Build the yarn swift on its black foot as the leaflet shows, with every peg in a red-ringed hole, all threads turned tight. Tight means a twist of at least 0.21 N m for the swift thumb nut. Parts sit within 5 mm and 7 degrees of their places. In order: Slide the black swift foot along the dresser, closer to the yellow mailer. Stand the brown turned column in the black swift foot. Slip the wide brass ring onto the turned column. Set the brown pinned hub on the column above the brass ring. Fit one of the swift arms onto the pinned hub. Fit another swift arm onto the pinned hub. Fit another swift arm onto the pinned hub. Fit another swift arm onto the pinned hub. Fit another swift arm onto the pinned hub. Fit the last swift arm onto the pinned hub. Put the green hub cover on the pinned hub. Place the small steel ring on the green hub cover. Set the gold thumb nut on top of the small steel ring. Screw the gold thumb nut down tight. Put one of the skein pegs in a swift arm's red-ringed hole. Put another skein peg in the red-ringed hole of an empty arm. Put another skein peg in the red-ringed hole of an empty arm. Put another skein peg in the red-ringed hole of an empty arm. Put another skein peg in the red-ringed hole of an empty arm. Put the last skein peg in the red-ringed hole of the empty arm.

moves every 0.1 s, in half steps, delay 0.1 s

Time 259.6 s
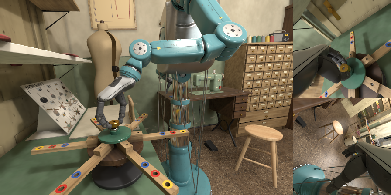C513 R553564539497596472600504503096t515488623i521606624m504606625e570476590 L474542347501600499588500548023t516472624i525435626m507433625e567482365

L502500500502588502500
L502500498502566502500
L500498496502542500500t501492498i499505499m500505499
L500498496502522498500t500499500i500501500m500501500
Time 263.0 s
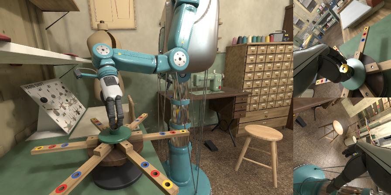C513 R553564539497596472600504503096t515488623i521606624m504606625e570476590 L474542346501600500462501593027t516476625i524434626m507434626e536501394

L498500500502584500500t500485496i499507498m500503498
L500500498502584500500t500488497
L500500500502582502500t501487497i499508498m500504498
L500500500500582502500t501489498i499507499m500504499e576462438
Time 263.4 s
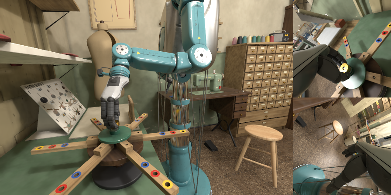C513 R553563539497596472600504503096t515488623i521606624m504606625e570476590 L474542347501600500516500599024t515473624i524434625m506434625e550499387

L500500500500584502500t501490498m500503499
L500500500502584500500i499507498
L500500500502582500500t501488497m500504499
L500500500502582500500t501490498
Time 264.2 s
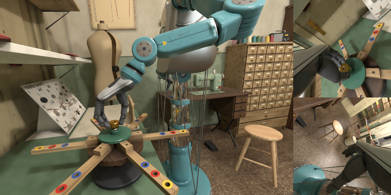C513 R553563539497596472600504503096t515488623i521606624m504606625e570476590 L474542346501600499598500518024t515473624i524434625m506434625e566470354

L500500500502526500500t500497500i500502500m500501500
Lt500501500i500499500m500499500e485474484
Lt500501500i500499500m500498500
L500500502500496500500t500502500i500498500m500498500
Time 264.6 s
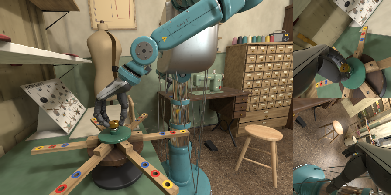C513 R553564539497596472600504503096t515488623i521606624m504606625e570476590 L474542346500600500600500496026t515474625i524433626m506434625e560458347

L500500502500494500500t500502500i500498500m500497500
L500500500500492500500t500506500i500494500m500494500
L500500500500492500500
L500500500500488500500
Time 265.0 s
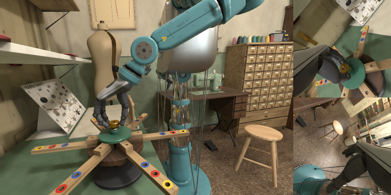C513 R553563539497596472600504503096t515488623i521606624m504606625e570477590 L474542346500600500600500500032t515477625i524430626m506430625e561460347

L498500502500464500500
L500500502500434500500
L500500500498414500500
L500500498498406500500
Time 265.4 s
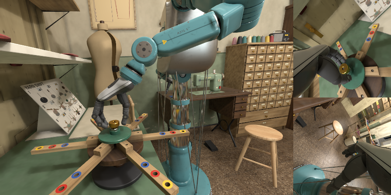C513 R553563539497596472600504503096t515488623i521606624m504606625e570477590 L474542347501600501597499526039t515480625i524426626m506426625e566471356

L498498498498400500500
L498498500498398500500
L498500502498400500500
L498500502498400500500
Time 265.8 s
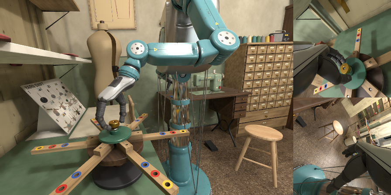C513 R553563539497596472600504503096t515488623i521606624m504606625e570477590 L474542346500600501549499587039t515480625i524426626m506426625e557496381

L498500500498400498500
L498500500498400498500e396516551
L498500500500400498500
L498500500500400498500
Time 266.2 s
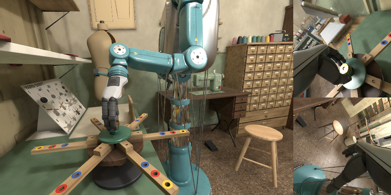C513 R553563539497596472600504503096t515488623i521606624m504606625e570476590 L474542346500600500487500599039t515480625i524426626m506426625e542500392

L498500502500416498500
L498500502498440498500
L500500500498464498500
hold
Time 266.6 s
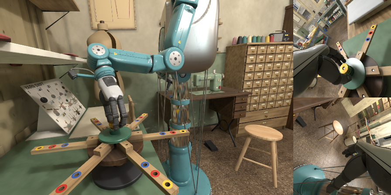C513 R553564539497596472600504503096t515488623i521606624m504606625e570476590 L474542347500600500431500572039t515480625i524426626m506426625e521498397

hold
Lt500498500i500502500m500501500
L500500500500502500500t500493500i500506500m500505500
L500502500500506500500i500506500
L500502500502512500500t500494500i500506500m500505500
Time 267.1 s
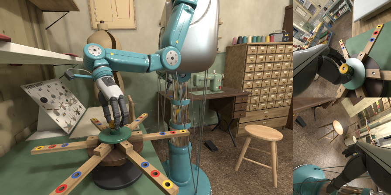C513 R553563539497596472600504503096t515488623i521606624m504606625e570476590 L474542347500600500428501570036t515478625i524428626m506428625e521497397

L500500500502522500500t500495500i500507500m500505500
L502500500500546500500t500501500i500507500m500505500
L502500500500570500500t500498499i500503499m500501499e579516479
L500500500500582502500t501491498i499504498m500502499
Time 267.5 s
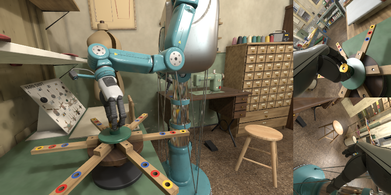C513 R553563539497596472600504503096t515488623i521606624m504606625e570476590 L474542346501600500443500582026t515474625i524434626m506433626e527499397

L500500502500584502500t501484496i499506497m500503498
L500500502500584500500t501482495i499509497m500506498
L500500500500584500500
L500498498502584500500t501485496i498510498e582470441
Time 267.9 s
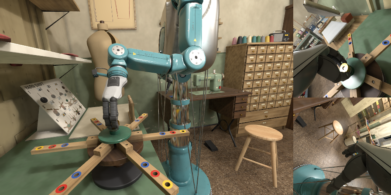C513 R553563539497596472600504503096t515488623i521606624m504606625e570476590 L474542347501600500500500600023t515472624i524433625m506434625e545500390

L500498498502582500500
L500500500502582502500
L500500500502582502500
L500498500500584500500e545428417
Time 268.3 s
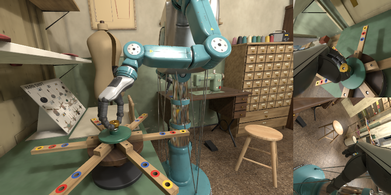C513 R553563539497596472600504503096t515488623i521606624m504606625e570476590 L474542347501600500558500582023t515472624i524434626m506434625e561493378

L500500500500584500500
L500500500502584500500
L500500500502580500500
L500500500502564500500
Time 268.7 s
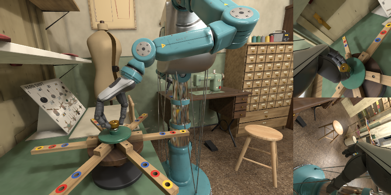C513 R553563539497596472600504503096t515488623i521606624m504606625e570476590 L474542346501600499594500533023t515472624i524434626m506434625e567476359

L500498500502546500500t502488497i499508498m500505498
L500498500502528500500t500496499i500503499m500502499
L500500500t500501500i500499500m500499500
L502500502502494500500i500498500m500498500
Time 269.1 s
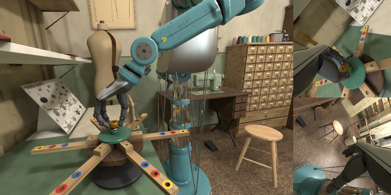C513 R553563539497596472600504503096t515488623i521606624m504606625e570476590 L474542346500600500600500497024t515473624i524433626m506434625e561459347

L502500502500484500500t500501500i500498500m500498500
L500500502500478500500t500502500i500498500m500497500
L498500500500474500500t500505500i500494500m500495500
L500500500500472500500t500506500m500493500
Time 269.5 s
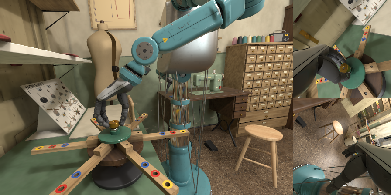C513 R553563539497596472600504503096t515488623i521606624m504606625e570476590 L474542347500600500600500505029t515474624i524431626m506431625e563463350

L500500500500472500500m500496500
L500500500500474500500i500499499m500499500
L500500500498474500500
L500500500498472500500
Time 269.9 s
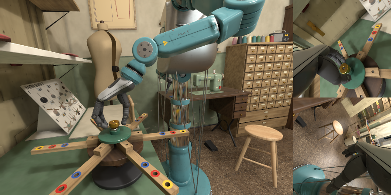C513 R553563539497596472600504503096t515488623i521606624m504606625e570476590 L474542347500600501597500525039t514480624i524426626m506426625e567472356

L500500500500470500500
L500500500500470500500
L498500500500468500500
L498500500500468500500
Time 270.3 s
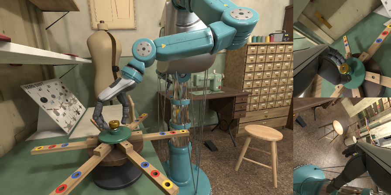C513 R553563539497596472600504503096t515488623i521606624m504606625e570476590 L474542346500600500589500545039t514480624i524426625m506426625e567480363

L500500502498468500500i500501500
L500500502498468500500
L500500500500450500500
L498500500500424500500e452554564
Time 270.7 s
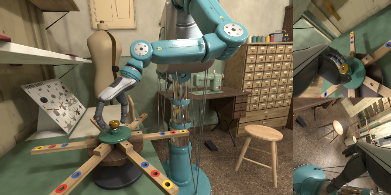C513 R553563539497596472600504503096t515488623i521606624m504606625e570476590 L474542346500600500573500569039t514480624i524426625m506426625e564490374

L498500500500406498500
L498500500498402498500
L498500502498400498500
L498500502500400500500
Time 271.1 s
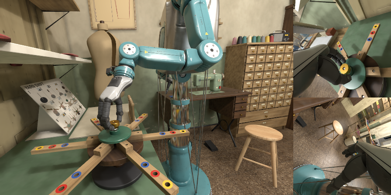C513 R553563539497596472600504503096t515488623i521606624m504606625e570476590 L474542346500600500523500597039t515480624i524427625m506426625e552498385

L500500500500400500500e395504541
L500500500500402498500
L498500500500416496500
L498500500500438498500
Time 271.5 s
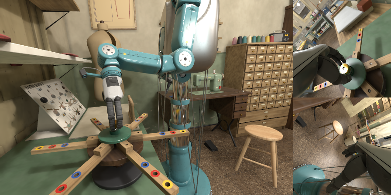C513 R553563539497596472600504503096t515488623i521606624m504606625e570476590 L474542346499600501452499588039t515480624i524427625m506426625e531500396

L500500500498464498500
hold
L500500500500498500500
hold
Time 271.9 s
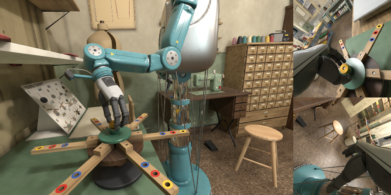C513 R553564539497596472600504503096t515488623i521606624m504606625e570476590 L474542347500600500428500570039t515480624i524427625m506426625e521498397

hold
L500502500500502500500t501496500i500502500m500503500
L500502498500506500500t501495500i500504500m500504500
L500500500500512500500m500504500
L500500500500522500500t500496500i500504500m500504500
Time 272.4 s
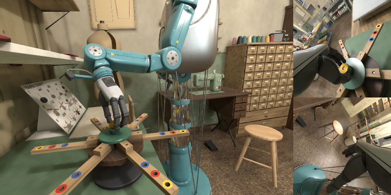C513 R553563539497596472600504503096t515488623i521606624m504606625e570476590 L474543347500600500429500571034t515478624i524428625m506429625e522498397

L500500500500546500500t500496500i500504500m500504500
L502500498500570500500t500496500i500504500m500504500e575514480
L502500500500582500500t500499500i500504500m500499500
L502500502500584500500t500495499i499501500m500502499
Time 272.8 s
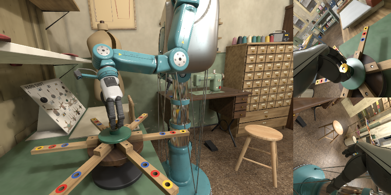C513 R553563539497596472600504503096t515488623i521606624m504606625e570476590 L474542346500600500455500590026t516474625i524433625m506432625e531500395

L502500502500584500500t499489497i499503499m500504498
L502500500502584500500t500484495i499505498m500507497e588482451
L502500498502584500500t499485496i499506498m500506498
L502500498502584502500i499507498m500507498
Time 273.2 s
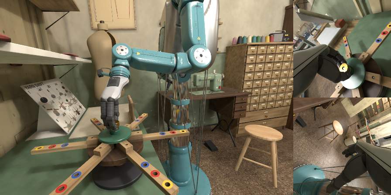C513 R553564539497596472600504503096t515488623i521606624m504606625e570476590 L474542347501600500515500599024t517472624i524433625m506433625e550499388

L502500498500582502500
L502500498500582502500e560440422
L502500498502584500500
L502500496502584500500
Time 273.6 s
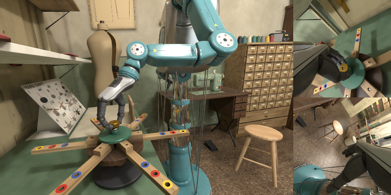C513 R553564539497596472600504503096t515488623i521606624m504606625e570476590 L474543347500600499569500572023t516472624i524434625m506433625e564490374

L500500496502584500500
L500500498502580500500
L500500498502566500500
L500498498502548502500t499489497i500505499m500506498
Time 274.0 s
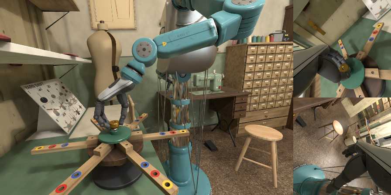C513 R553563539497596472600504503096t515488623i521606624m504606625e570476590 L474543347501600500598499519023t516472624i523434625m506433625e566470354

L500498496500526502500t500496499i500501500m500502500
L500500496500510500500t500501500i500499500m500499500
L500500498500496500500i500499500m500498500
L500500500500480500500t499501500i500498500m500498500
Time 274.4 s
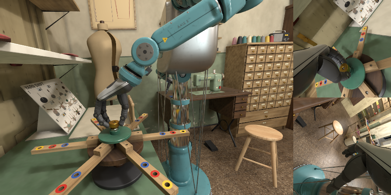C513 R553564539497596472600504503096t515488623i521606624m504606625e570476590 L474543347500600500600500496025t517473624i524433625m506432625e560458347

L498500502500456500500t499502500i500498500m500497500
L498500500500434500500t499506500i500494500m500495500
L500500498500418500500t500507500i500495500m500496500
L500498500498406500500t500505500i500497500
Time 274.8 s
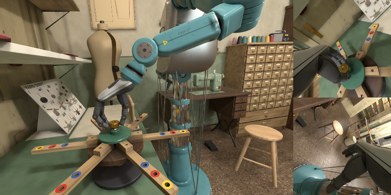C513 R553563539497596472600504503096t515488623i521606624m504606625e570476590 L474543347500600500595500532034t515477624i524428625m506428625e567477361

L498498500498400500500t500502500
L498500500498398500500e445582594
L498500500500398498500
L498500500498400498500
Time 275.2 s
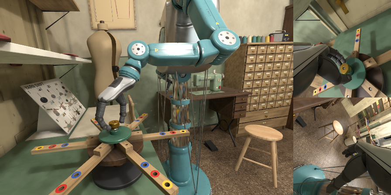C513 R553563539497596472600504503096t515488623i521606624m504606625e570476590 L474543346500600501558500581039t516480624i524427625m506426625e562492377

L498500502498400498500
L498500502498400498500
L498500502500400500500e393506543
L498500500500400500500
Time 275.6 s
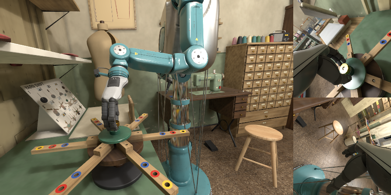C513 R553564539497596472600504503096t515488623i521606624m504606625e570476590 L474543346500600501480499598039t516480624i524427625m506426625e537500394

L500498500498412498500
L500498502498436496500
L500500502500462498500
L500500500500484500500
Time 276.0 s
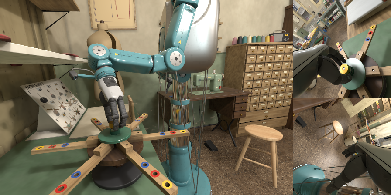C513 R553563539497596472600504503096t515488623i521606624m504606625e570476590 L474542347500600500434500575039t516480624i524427625m506426625e524498397

L500500500500496500500
hold
hold
L500500500500502500500t500495500i500504500m500504500
L500500500500506500500
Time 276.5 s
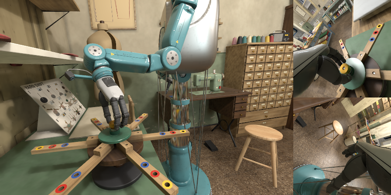C513 R553564539497596472600504503096t515488623i521606624m504606625e570476590 L474542347500600500428500570039t516480624i524427625m506426625e521498397

L500500500500512500500t500495500i500504500m500504500
L500500500500522500500t499496500i500504500m500504500
L500500500500546500500t499496500i500504500m500504500
L500500498500570500500t499499500i500504500m500504500e575514480
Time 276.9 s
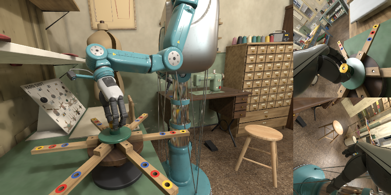C513 R553563539497596472600504503096t515488623i521606624m504606625e570476590 L474543347500600500438500579028t515474624i524432625m506432625e527499397

L502500500500582500500i499500500m500499500
L500500500500584500500t500494498i499502499m500502499
L498500502502584500500t501487497i499505499m500504499
L500500500502582500500t501484496i499508498m500507498e586484451
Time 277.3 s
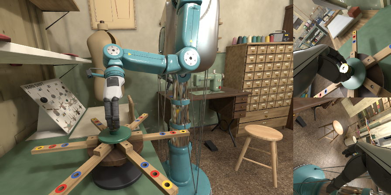C513 R553563539497596472600504503096t515488623i521606624m504606625e570476590 L474542346501600500485500599027t515474624i523432625m506432625e541500392

L502500498500582502500
L502500498500584502500m500508497
L502500498502584502500t499486496
L502500498502582500500t498486496
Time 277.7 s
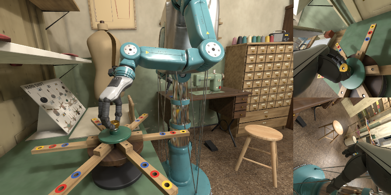C513 R553563539497596472600504503096t515488623i521606624m504606625e570476590 L474543347500600499545500589023t517472624i523434625m506434625e558496381

L502500498502582500500m500507498e543426415
L500500498502584500500
L500500498502584502500
L500500500502580502500
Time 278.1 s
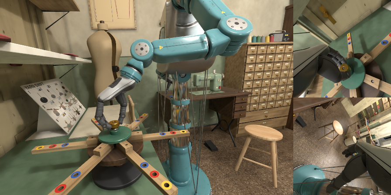C513 R553563539497596472600504503096t515488623i521606624m504606625e570476590 L474543347501600500588499547023t518472624i523434625m506434625e567481364

L500500500502566500500t496486496i500507498
L500500498500548500500t496490497i500505499m500505498
L500500500500500500500t498496499i500502499m500502499
Lt499500500i499499500m500499500
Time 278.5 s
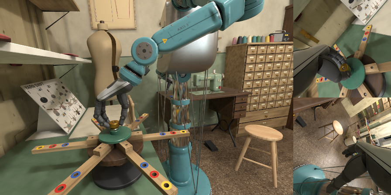C513 R553563539497596472600504503096t515488623i521606624m504606625e570476590 L474543346500600499600500501023t520472624i524434625m506434625e563462349

Lt499501500i499498500m500498500
Lt499502500i500498500m500498500
Lt499503500i500498500m500498500
Lt499506500i500495500m500494500
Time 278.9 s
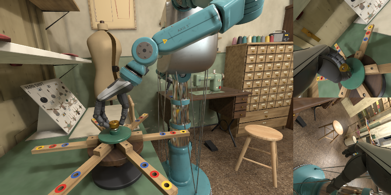C513 R553563539497596472600504503096t515488623i521606624m504606625e570476590 L474543347500600500600500508027t519473624i523432625m506432625e564464350

Lt498506500
Lt497504500i501497500
L500498500500502500500
L500498498i501499500m501500500
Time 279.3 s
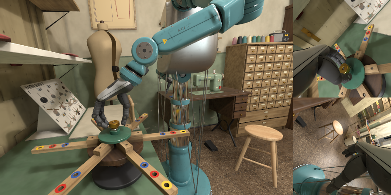C513 R553563539497596472600504503096t515488623i521606624m504606625e570476590 L474543347500600500600500508038t516479624i524427625m506426625e564464350

L500498498500494500500
L500500500500478500500
L500502502500448500500
L500500502500420500500
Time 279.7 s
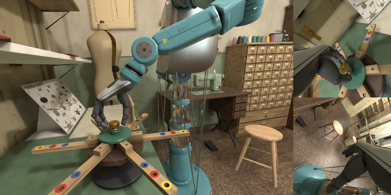C513 R553563539497596472600504503096t515488623i521606624m504606625e570476590 L474542346500600500599500514039t516480624i524426625m507426625e565467352

L498498500498406500500
L498498500498404500500
L498500500498404500500
L498500500498404500500
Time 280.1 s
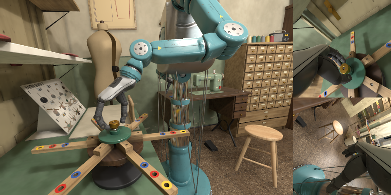C513 R553563539497596472600504503096t515488623i521606624m504606625e570476590 L474542347500600501565499576039t516480624i524426625m507426625e562492377

L498500502498404500500
L498500502500404498500e408534563
L498500500500406498500
L498500500498406498500
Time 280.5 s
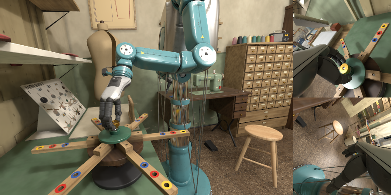C513 R553563539497596472600504503096t515488623i521606624m504606625e570476590 L474542347499600501510499599039t516480624i524426625m507426625e549499388

L500500500498404498500
L498500502500410498500
L498500500500430498500
L500500500500452498500
